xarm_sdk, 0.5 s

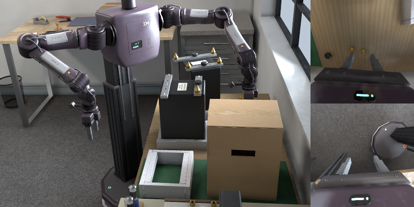R 179 -369 850, 0 1 -100, -63 77 0, 70. L 552 328 840, 0 0 -100, -66 75 0, 50. Base. Camera 1626 -1106 1790, -70 55 -45, 64 77 -7
right.set_servo_cartesian([179.5, -368.5, 850.1, 179.9, 0.3, -140.7])
right.set_gripper_position(542)
left.set_servo_cartesian([551.6, 327.8, 840.5, 179.8, -0.1, -138.9])
left.set_gripper_position(385)
base.move(0.0, 0.0, 0.0)

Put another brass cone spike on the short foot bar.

right.set_servo_cartesian([179.7, -368.5, 850.0, 179.9, 0.4, -140.7])
left.set_servo_cartesian([573.0, 357.1, 768.8, 179.8, 0.0, -126.3])
base.move(-0.2, -0.1, 0.0)
